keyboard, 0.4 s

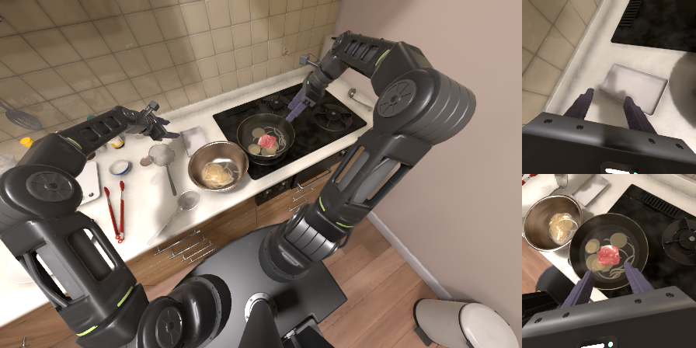R 118 474 573, -46 88 8, 17 0 98, 60. L -404 580 587, 10 77 63, 61 46 -65, 60. Camera 709, 0 86 52, 100 0 0

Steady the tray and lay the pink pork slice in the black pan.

esc
